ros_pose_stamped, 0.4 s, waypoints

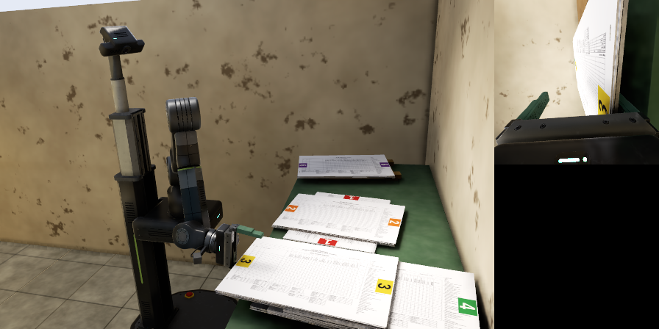R 485 -452 944, 99 -13 -11, -10 2 -99, 110. Base. Camera 777 -1440 1562, -28 90 -33, 96 28 -6
pose: {position: {x: 0.4845, y: -0.4521, z: 0.9438}, orientation: {x: -0.490, y: 0.559, z: -0.502, w: 0.442}}
gripper: {position: 0.1100}
base: {forward: 0.0000, left: 0.0000, turn_left: 0.000}

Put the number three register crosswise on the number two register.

pose: {position: {x: 0.5020, y: -0.4540, z: 0.9435}, orientation: {x: -0.489, y: 0.560, z: -0.502, w: 0.441}}
